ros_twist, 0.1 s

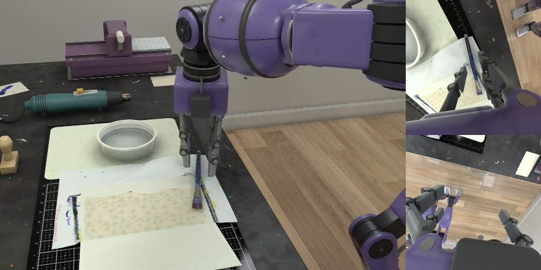R 453 -295 262, 0 0 -100, 0 -100 0, 128. L 627 -48 55, 0 -1 -100, -97 26 0, 34. Camera 810 625 507, -23 -83 -50, -97 25 3

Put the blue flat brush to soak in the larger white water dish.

right_twist: {linear: {x: 0.000, y: 0.001, z: 0.000}, angular: {x: 0.00, y: 0.00, z: 0.00}}
right_gripper: {position: 0.128}
left_twist: {linear: {x: -0.006, y: -0.004, z: -0.067}, angular: {x: 0.00, y: 0.00, z: 0.00}}
left_gripper: {position: 0.030}
